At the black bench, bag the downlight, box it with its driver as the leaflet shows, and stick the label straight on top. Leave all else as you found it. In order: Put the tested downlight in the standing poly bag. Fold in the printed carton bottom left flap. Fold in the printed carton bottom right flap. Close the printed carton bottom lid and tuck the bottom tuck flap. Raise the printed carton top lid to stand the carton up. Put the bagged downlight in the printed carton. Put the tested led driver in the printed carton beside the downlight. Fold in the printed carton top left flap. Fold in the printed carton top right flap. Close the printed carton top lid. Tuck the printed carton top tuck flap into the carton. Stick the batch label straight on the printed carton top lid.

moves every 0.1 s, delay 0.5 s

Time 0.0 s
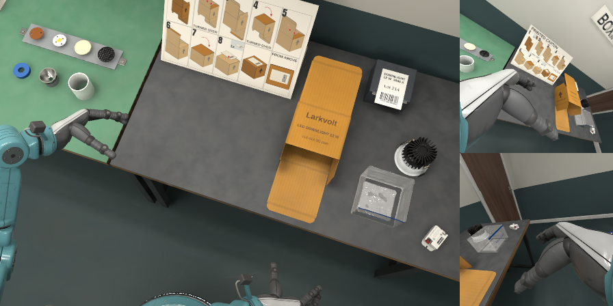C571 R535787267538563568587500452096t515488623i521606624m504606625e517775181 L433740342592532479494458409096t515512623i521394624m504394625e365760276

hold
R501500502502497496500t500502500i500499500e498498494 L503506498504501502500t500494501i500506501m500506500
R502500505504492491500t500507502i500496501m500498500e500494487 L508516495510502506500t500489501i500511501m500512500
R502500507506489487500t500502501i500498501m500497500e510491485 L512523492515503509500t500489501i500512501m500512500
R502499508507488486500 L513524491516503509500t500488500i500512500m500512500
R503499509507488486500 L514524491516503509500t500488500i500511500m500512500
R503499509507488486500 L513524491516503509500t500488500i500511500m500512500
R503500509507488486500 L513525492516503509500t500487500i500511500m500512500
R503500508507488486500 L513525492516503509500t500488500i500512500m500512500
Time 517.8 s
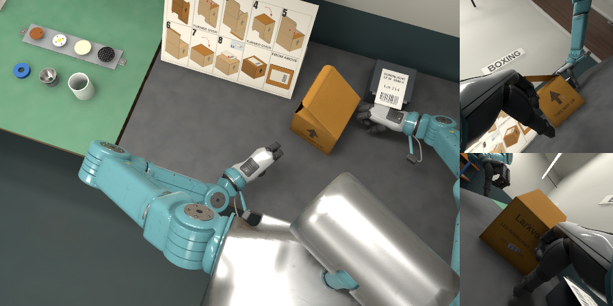C571 R586803378447581527428441536034t515483621i519531588m505533587e627737303 L529791348557564551452577458025t511507624i519469593m506467592e428740324

R509492481500504500500 L510506512502498497500
R496494475500508501500 L510505512502498498500
R484496469500511501500 L509506512502498498500
R477497465501513501500 L509506512502497498500
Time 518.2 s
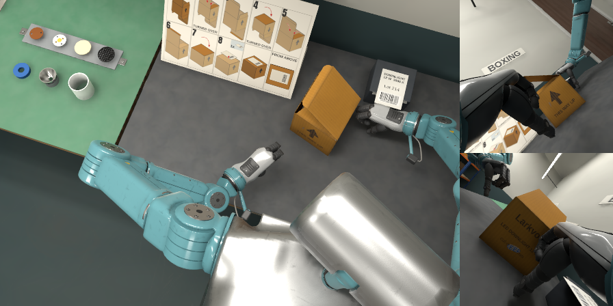C571 R587803377447581526428441536034t515483621i519531588m505533587e629736303 L529791349557564551452577458025t511507624i519469593m506467592e429741325

R474498462501514501500 L510506512503497498500
R474498462501514502500 L510506512503497498500e515509506
R476498466501512501500 L509505510502498498500
R479498470500511501500 L508504509502498498500
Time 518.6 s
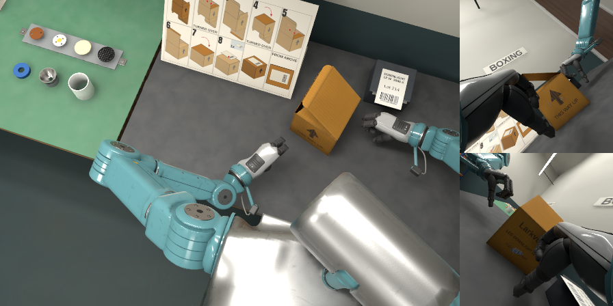C571 R587800368450581532432441544034t515483621i519531588m505533587e645731292 L533793354558560555456580459025t511507624i519469593m506467592e434745326

R479497474501510501500 L508505509502498498500
R478499478502511501500 L508506511502498498500
R477500486502512501500 L509505512502498498500
R477502498501511501500 L510505512502498497500
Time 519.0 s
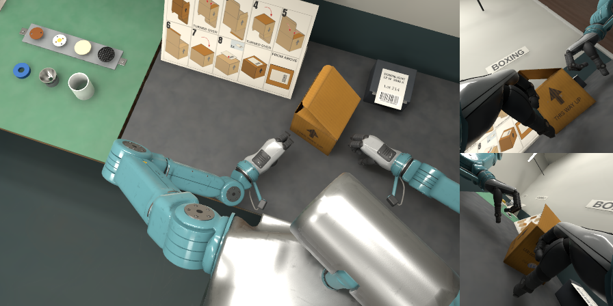C571 R576800353457580542443440556034t515483621i519531588m505533587e653745271 L537796359558556559460583460025t511507624i519469593m506467592e440749328

R476503508502509501500 L509505511502498498500
R475504513502508501500 L505504506
R478503514501507501500 L503501504
R490501515501504501500 L504500508
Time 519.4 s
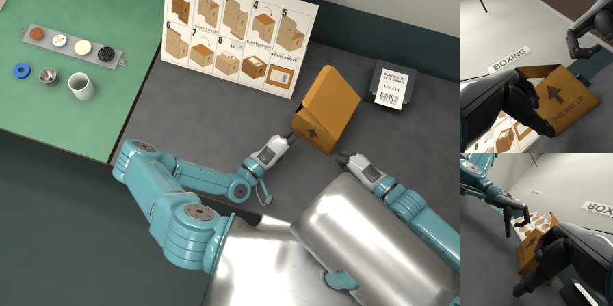C571 R567799344463579550453438563034t515483621i519531588m505533587e640766248 L541798364558552562464585462025t511507624i519469593m506467592e445753329

R504500516501502500500 L508500513500499500500
R512500515500503500500 L511500512500495500500
R514499514500504500500 L511500509500493500500
R513499514500504500500 L510500508500492500500
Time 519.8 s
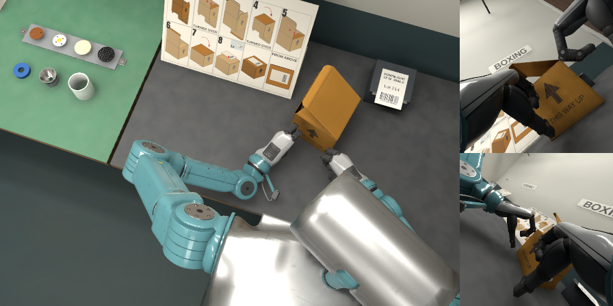C571 R558800348468577555461436567034t515483621i519531588m505533587e621777245 L544799367558550564466587463025t511507624i519469593m506467592e448755329

R513500515500504500500 L511500510500491500500e518507501
R514501517500505500500 L512501511500492500500
R513500517500506500500 L512500513500494500500
R510499515500505500500 L510500513500495500500
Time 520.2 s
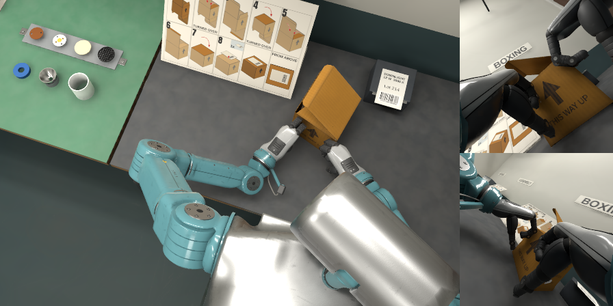C571 R561800355471577557465436568034t515483621i519531588m505533587e620777249 L547799372554550567469587461025t511507624i519469593m506467592e453757330

R508499513500504500500 L509499512500495500500
R507500510500503500500 L506499508
R505500507 L503500504
R503500503500501500500 L500500501500499500500
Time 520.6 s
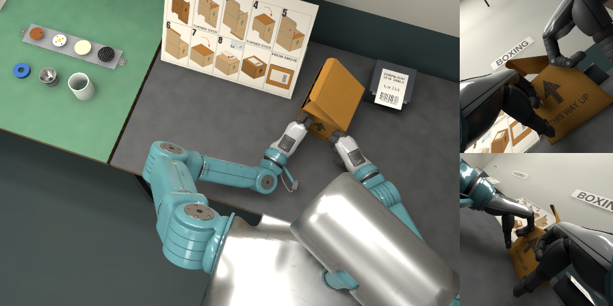C571 R567800362474577559469436571034t515483621i519531588m505533587e618777252 L552799377547550573473587458025t511507624i519469593m506467592e460760330

R501500501 L500500500
hold
hold
hold
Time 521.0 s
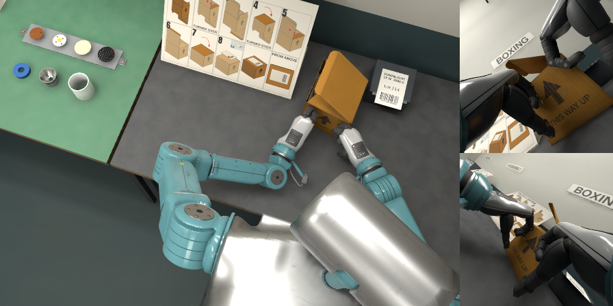C571 R570800366477577560473436572034t515483621i519531588m505533587e617777254 L554799381543550575475587457025t511507624i519469593m506467592e464761331

hold
hold
hold
hold
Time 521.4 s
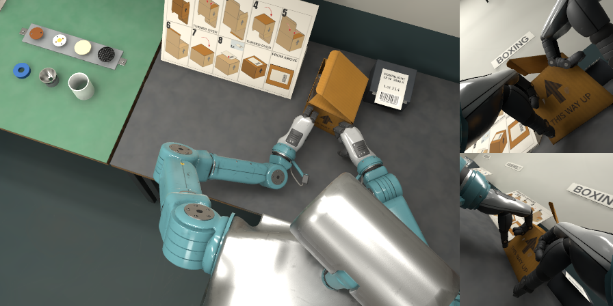C571 R570800366477577560473436572034t515483621i519531588m505533587e616778254 L554799381543550575476587457025t511507624i519469593m506467592e464761330

hold
hold
hold
hold
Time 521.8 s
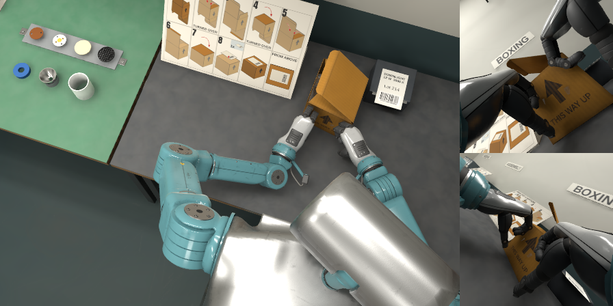C571 R570800366477577560473436572034t515483621i519531588m505533587e616778254 L554799381543550575476587457025t511507624i519469593m506467592e464761330

hold
R503500510500503500500 L503500509
R505500519500506500500 L506500517500499500500
R506500524500508500500 L508500522500498500500
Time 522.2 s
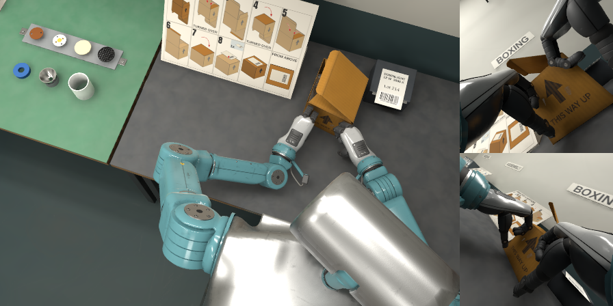C571 R570800366477577560473436572034t515483621i519531588m505533587e616778254 L554799381543550575476587457025t511507624i519469593m506467592e464761330

R507500524500508500500 L508500522
R507500524500508500500 L507500521500499500500e513496508
R507500523500508499500 L507500521500498500500
R506500520500507499500 L507500519
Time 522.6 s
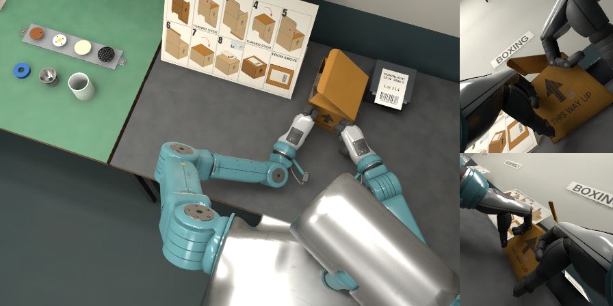C571 R571800370479577561476436573034t515483621i519531588m505533587e613778257 L556799384542550576476587457025t511507624i519469593m506467592e466761331

R505499518501506500500 L506499517
R505500517501506500500 L505499515
R505500517500506500500e485496513 L505500516
R505500517500506500500e488495514 L506500516499499500500
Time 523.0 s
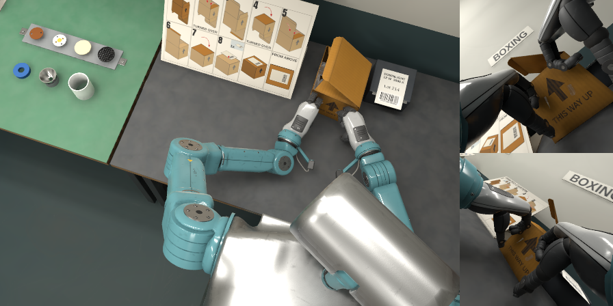C571 R575800380487577562484436575034t515483621i519531588m505533587e604779263 L559799393541549577477587456025t511507624i519469593m506467592e472760334

R505500517500506500500e489494515 L506500516
R505500517500506500500e488494515 L505500515
R505499517500506500500e488493515 L505500515
R504500515500505500500e490493514 L505500515
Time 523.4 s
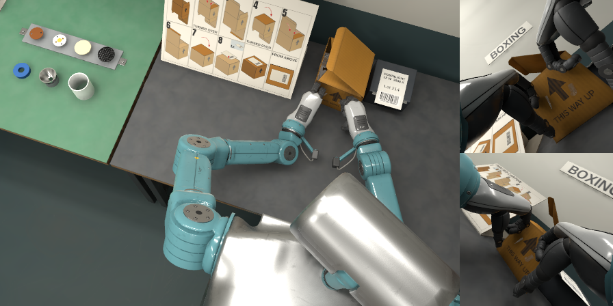C571 R577800388492577564491436576034t515483621i519531588m505533587e597778268 L561799400540549577477587456025t511507624i519469593m506467592e477759335

R504500514500504500500e492493513 L505499514
R503500509500503499500e495495509 L503500509500499501500
R502500505500502499500e498498505 L501500504
L500500501
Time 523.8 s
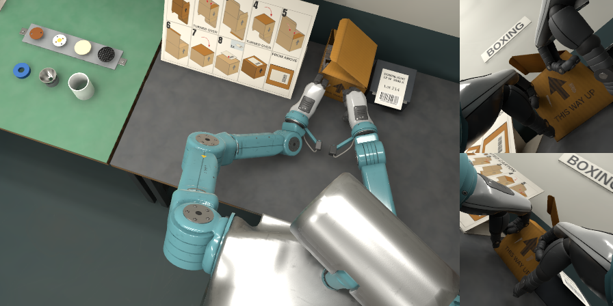C571 R579800395497577564497436576034t515483621i519531588m505533587e593775275 L563799407540550577478587455025t511507624i519469593m506467592e482758336

hold
hold
hold
hold
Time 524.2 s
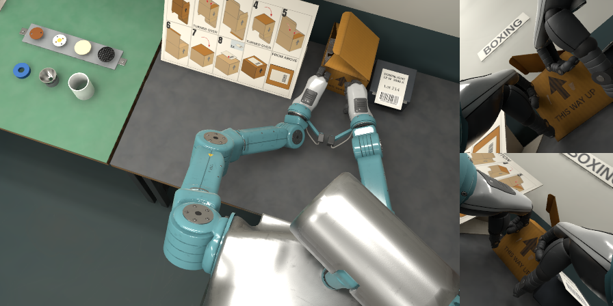C571 R581800399501577564500436577034t515483621i519531588m505533587e590773279 L565799411539550577477586455025t511507624i519469593m506467592e486757336

hold
hold
hold
hold
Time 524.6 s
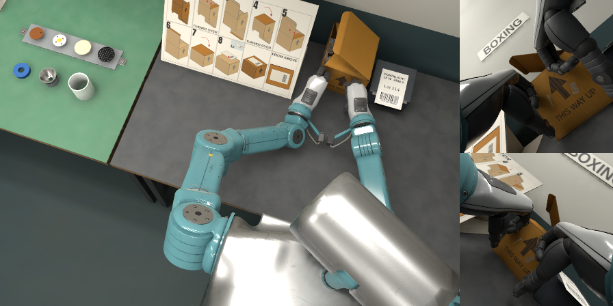C571 R581800400501577564501436577034t515483621i519531588m505533587e590773279 L565799411538550577477586455025t511507624i519469593m506467592e486758336

hold
hold
hold
hold
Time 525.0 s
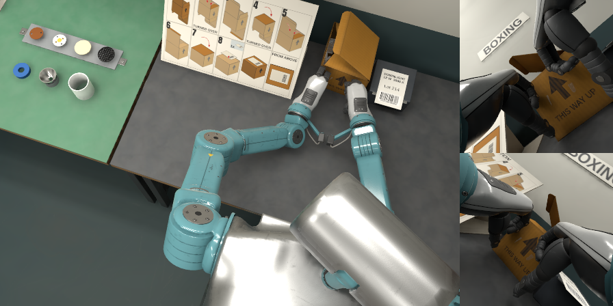C571 R581800400501577564501436577034t515483621i519531588m505533587e590773279 L565799411538550577477586455025t511507624i519469593m506467592e486758336

hold
hold
hold
hold
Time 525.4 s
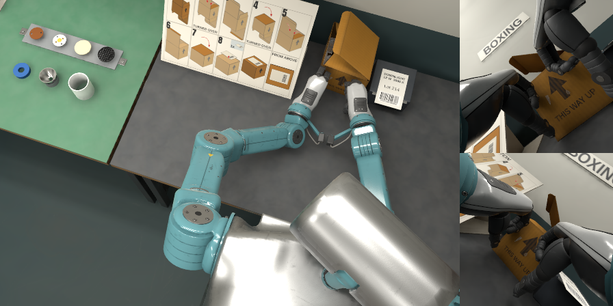C571 R581800399501577564501436577034t515483621i519531588m505533587e590773279 L565799411538550577477586455025t511507624i519469593m506467592e486758336

hold
hold
hold
hold
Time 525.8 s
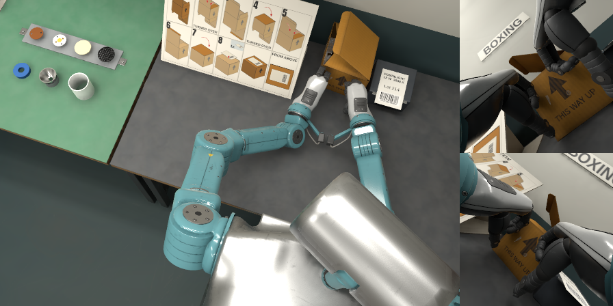C571 R581800399501577564501436577034t515483621i519531588m505533587e590773279 L565799411538550577477586455025t511507624i519469593m506467592e486758336

hold
hold
hold
hold
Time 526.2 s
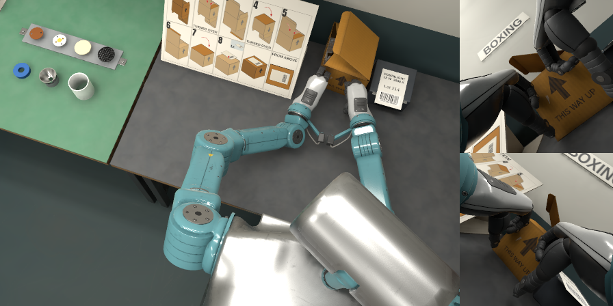C571 R581800399501577564501436577034t515483621i519531588m505533587e590773279 L565799411538550577477586455025t511507624i519469593m506467592e486758336

hold
hold
hold
hold
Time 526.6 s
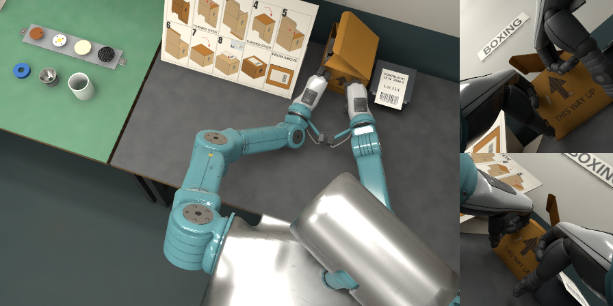C571 R581800399501577564501436577034t515483621i519531588m505533587e590773279 L565799411538550577477586455025t511507624i519469593m506467592e486758336

hold
hold
hold
hold
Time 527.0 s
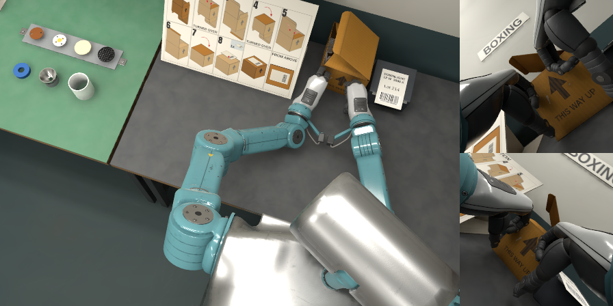C571 R581800399501577564501436577034t515483621i519531588m505533587e590773279 L565799411538550577477586455025t511507624i519469593m506467592e486758336

hold
hold
hold
hold
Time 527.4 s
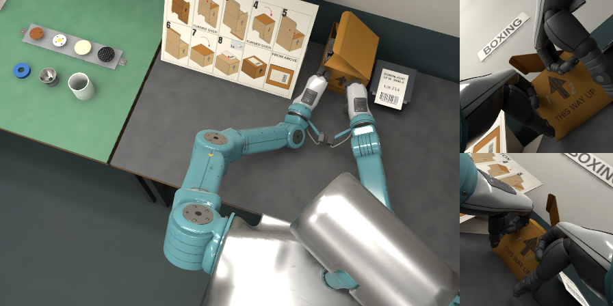C571 R581800399501577564501436577034t515483621i519531588m505533587e590773279 L565799411538550577477586455025t511507624i519469593m506467592e486758336

hold
hold
hold
hold
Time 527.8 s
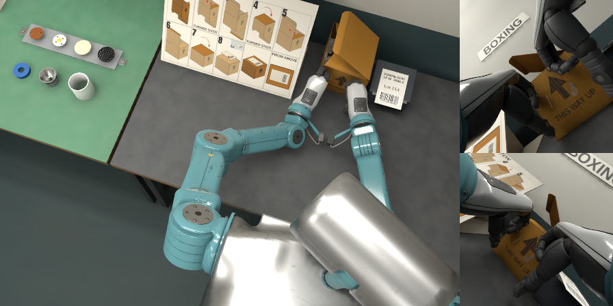C571 R581800399501577564501436577034t515483621i519531588m505533587e590773279 L565799411538550577477586455025t511507624i519469593m506467592e486758336

hold
hold
hold
hold
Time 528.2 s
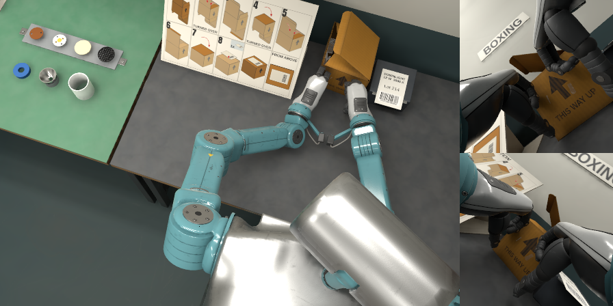C571 R581800399501577564501436577034t515483621i519531588m505533587e590773279 L565799411538550577477586455025t511507624i519469593m506467592e486758336

hold
hold
hold
hold
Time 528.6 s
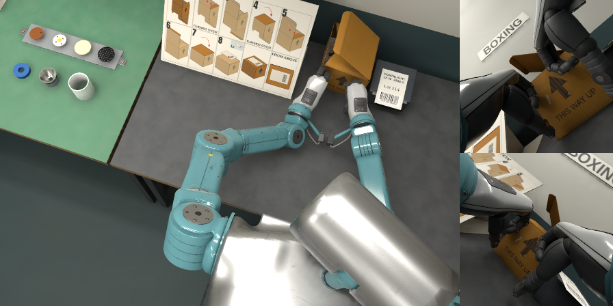C571 R581800399501577564501436577034t515483621i519531588m505533587e590773279 L565799411538550577477586455025t511507624i519469593m506467592e486758336

hold
hold
hold
hold
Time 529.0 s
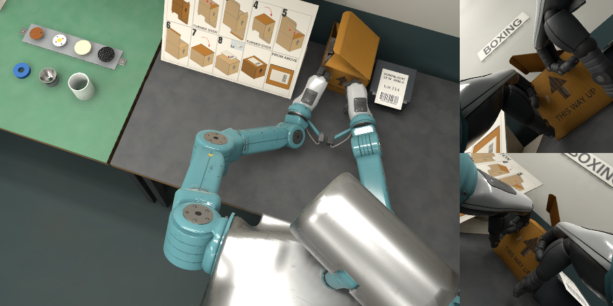C571 R581800399501577564501436577034t515483621i519531588m505533587e590773279 L565799411538550577477586455025t511507624i519469593m506467592e486758336

hold
hold
hold
hold
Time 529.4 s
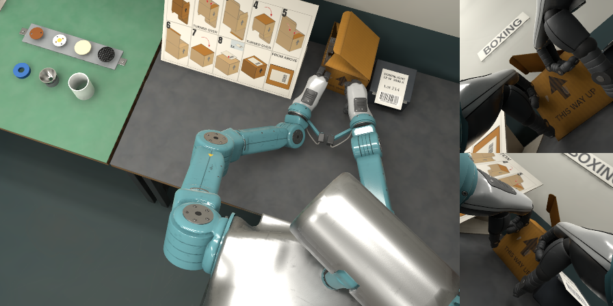C571 R581800399501577564501436577034t515483621i519531588m505533587e590773279 L565799411538550577477586455025t511507624i519469593m506467592e486758336

hold
hold
hold
R501499503 L501500503
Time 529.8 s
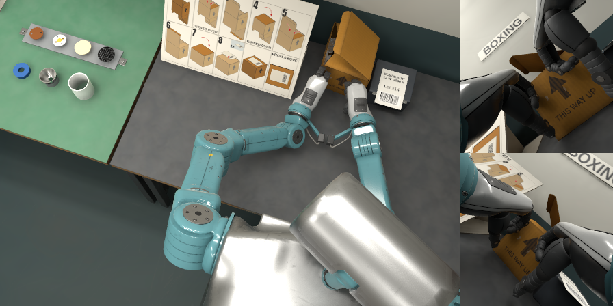C571 R581800399501577564501436577034t515483621i519531588m505533587e590773279 L565799411538550577477586455025t511507624i519469593m506467592e486758336

R501499505 L502500506
R502500506 L503500506
R502501505e505496506 L502500505
hold
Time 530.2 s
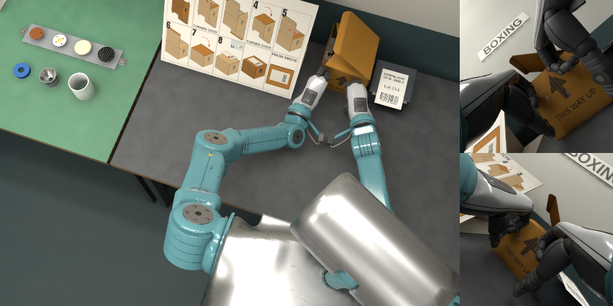C571 R581800399501577564501436577034t515483621i519531588m505533587e590773279 L565799411538550577477586455025t511507624i519469593m506467592e486758336

hold
hold
hold
hold
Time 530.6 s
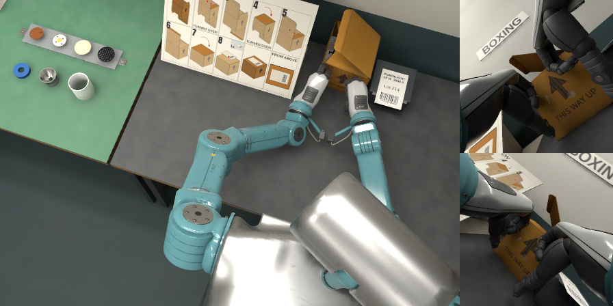C571 R581800402501576564501436576034t515483621i519531588m505533587e591771281 L566799413539550577477586455025t511507624i519469593m506467592e488757336

R501500502 L500500502
R501500503 L501500503
R501500504 L502500504
R501500503e505498504
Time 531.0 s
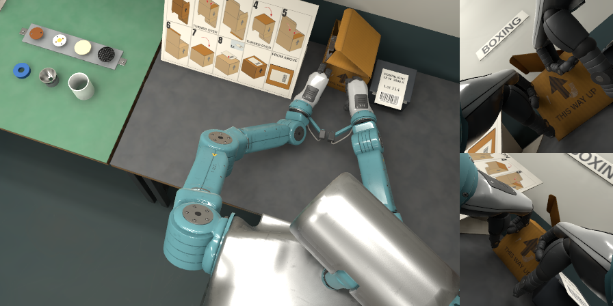C571 R581800402501577564501436577034t515483621i519531588m505533587e592771281 L566799413538550577477586455025t511507624i519469593m506467592e488757336

L500500502
L500500501
hold
hold
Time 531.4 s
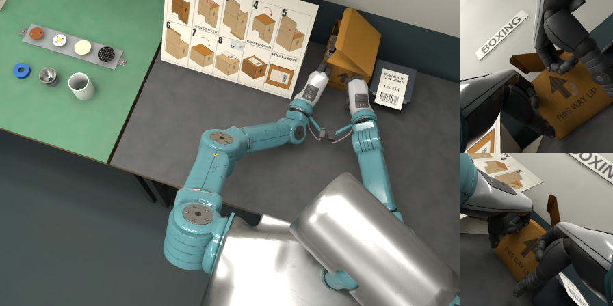C571 R582800403501577564501436577034t515483621i519531588m505533587e592771282 L566799414538550577477586455025t511507624i519469593m506467592e490757336

hold
hold
hold
hold
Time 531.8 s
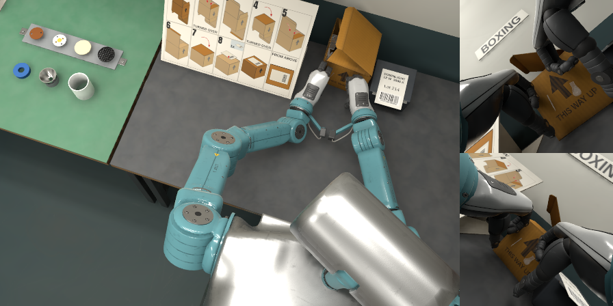C571 R582800403501577564501436577034t515483621i519531588m505533587e593770283 L566799415539550577477587455025t511507624i519469593m506467592e490757336

hold
hold
hold
hold
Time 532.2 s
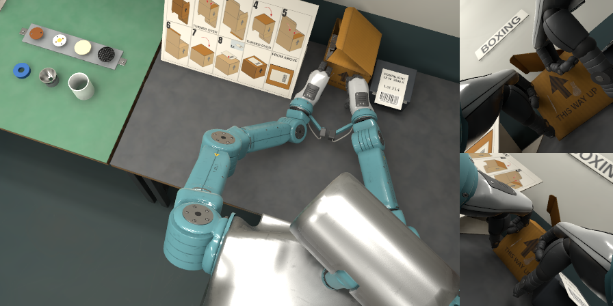C571 R582800403501577564501436577034t515483621i519531588m505533587e593770283 L566799415538550577477586455025t511507624i519469593m506467592e490757336

hold
hold
hold
hold
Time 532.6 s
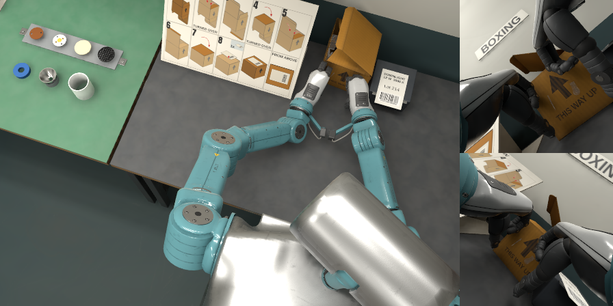C571 R582800403501577564501436577034t515483621i519531588m505533587e593770283 L566799415538550577477586455025t511507624i519469593m506467592e490757336

hold
hold
hold
hold
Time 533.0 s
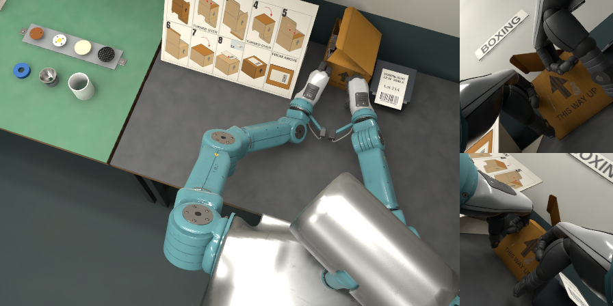C571 R582800403501577564501436577034t515483621i519531588m505533587e593770283 L566799415538550577477586455025t511507624i519469593m506467592e490757336

hold
hold
hold
hold
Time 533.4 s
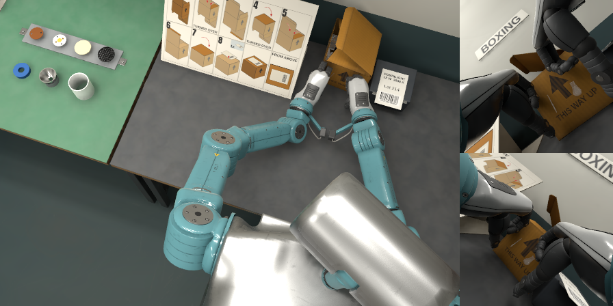C571 R582800403501577564501436577034t515483621i519531588m505533587e593770283 L566799415538550577477586455025t511507624i519469593m506467592e490757336

hold
hold
hold
hold
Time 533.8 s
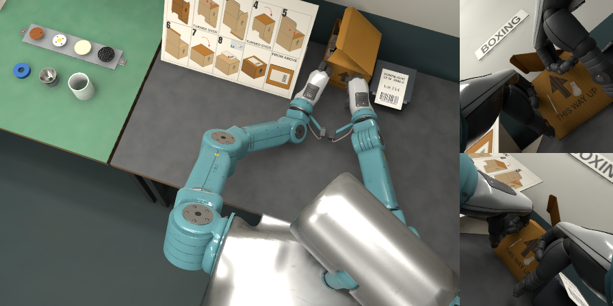C571 R582800403501577564501436577034t515483621i519531588m505533587e593770283 L566799415538550577477586455025t511507624i519469593m506467592e490757336

hold
hold
hold
hold
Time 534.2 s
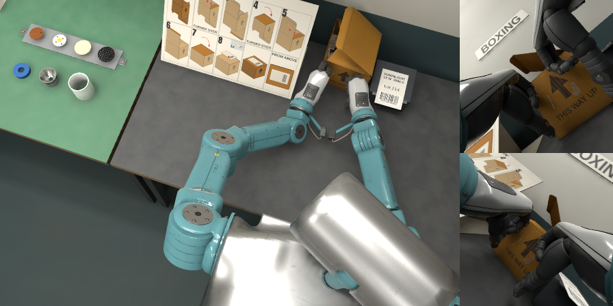C571 R582800403501577564501436577034t515483621i519531588m505533587e593770283 L566799415538550577477586455025t511507624i519469593m506467592e490757336

hold
hold
hold
hold
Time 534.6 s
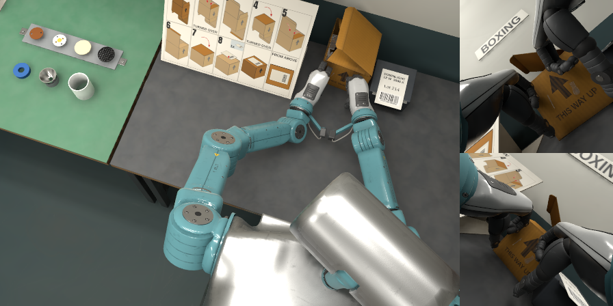C571 R582800403501577564501436577034t515483621i519531588m505533587e593770283 L566799415538550577477586455025t511507624i519469593m506467592e490757336

hold
hold
hold
hold
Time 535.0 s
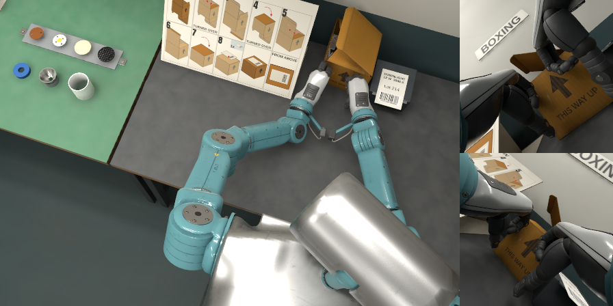C571 R582800403501577564501436577034t515483621i519531588m505533587e593770283 L566799415538550577477586455025t511507624i519469593m506467592e490757336

hold
hold
hold
hold
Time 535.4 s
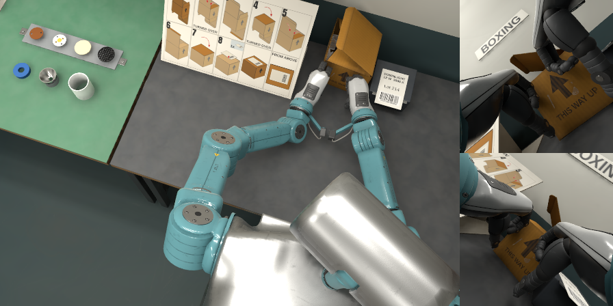C571 R582800403501577564501436577034t515483621i519531588m505533587e593770283 L566799415538550577477586455025t511507624i519469593m506467592e490757336

hold
hold
hold
hold
